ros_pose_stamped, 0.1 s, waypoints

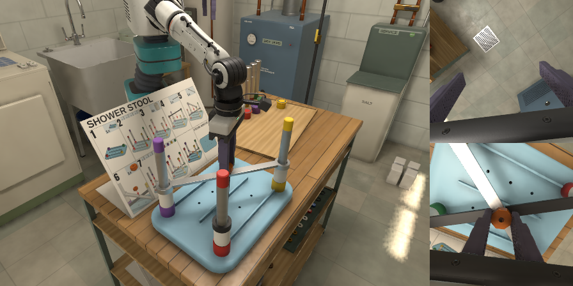R 49 -813 152, 0 0 -100, -69 -72 0, 32. L 420 308 341, 0 0 -100, 0 100 0, 128. Base. Camera -195 -1351 618, 30 78 -55, 93 -37 0
right_pose: {position: {x: 0.0487, y: -0.8128, z: 0.1523}, orientation: {x: -0.928, y: 0.372, z: 0.001, w: 0.002}}
right_gripper: {position: 0.0324}
left_pose: {position: {x: 0.4201, y: 0.3078, z: 0.3407}, orientation: {x: -0.001, y: 1.000, z: 0.000, w: 0.000}}
left_gripper: {position: 0.1280}
base: {forward: 0.0000, left: 0.0000, turn_left: 0.000}

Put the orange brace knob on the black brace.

right_pose: {position: {x: 0.0483, y: -0.8127, z: 0.1523}, orientation: {x: -0.928, y: 0.372, z: 0.001, w: 0.001}}
right_gripper: {position: 0.0464}
left_pose: {position: {x: 0.4205, y: 0.3086, z: 0.3405}, orientation: {x: -0.001, y: 1.000, z: 0.000, w: 0.000}}
